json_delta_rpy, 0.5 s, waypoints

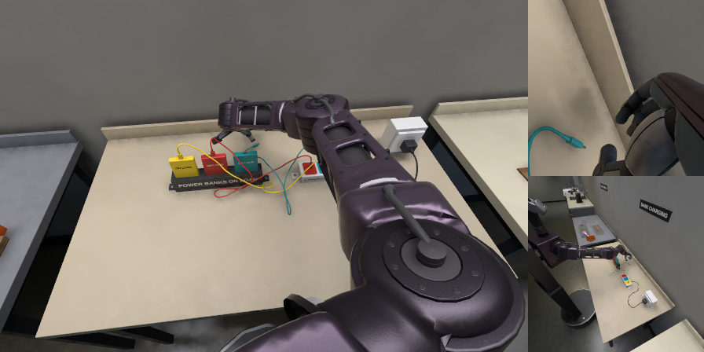R 607 -387 60, -18 -41 -90, 92 -39 0, 14, tips 14 21 91, 15 58 92, 5 37 62, -8 34 56, -18 33 50. Base. Head -38 53. Camera 110 -49 628, 48 -37 -80, -62 -79 0

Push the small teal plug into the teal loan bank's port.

{"arm": {"position": {"x": -0.1, "y": -0.6, "z": -6.7}, "rotation": {"roll": 0.0, "pitch": -0.1, "yaw": 0.1}, "grip": 0.18, "thumb": {"thumb_x": -0.2, "thumb_y": -0.5, "thumb_z": 0.0}, "index": {"index_x": 0.0, "index_y": 0.4, "index_z": 0.1}, "middle": {"middle_x": 0.0, "middle_y": 0.1, "middle_z": -0.3}, "ring": {"ring_x": -0.1, "ring_y": -0.7, "ring_z": -0.6}, "little": {"little_x": -0.6, "little_y": 0.0, "little_z": -0.7}}, "base": {"forward": -0.1, "left": -0.1, "turn_left": 0.0}, "head": {"pan": -0.1, "tilt": 0.0}}
